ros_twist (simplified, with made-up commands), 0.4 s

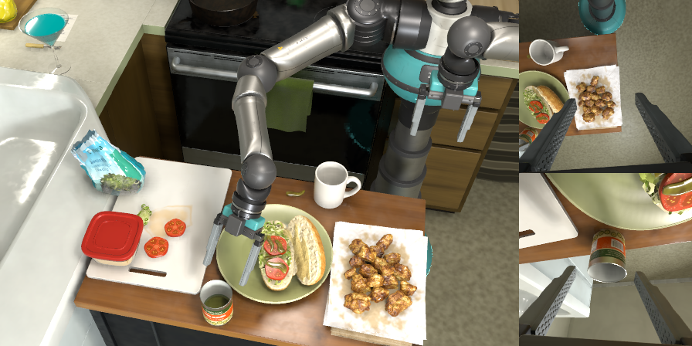R 592 -388 1034, 54 -20 -82, 34 94 -1, 80. L 339 -6 1271, 0 0 -100, 0 100 0, 80. Camera 1204 -187 2106, -63 -13 -76, -20 98 0

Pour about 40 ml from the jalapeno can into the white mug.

right_twist: {linear: {x: 0.038, y: -0.006, z: -0.069}, angular: {x: 0.00, y: 0.00, z: 0.00}}
right_gripper: {position: 0.080}
left_twist: {linear: {x: 0.000, y: 0.000, z: 0.000}, angular: {x: 0.00, y: 0.00, z: 0.00}}
left_gripper: {position: 0.080}
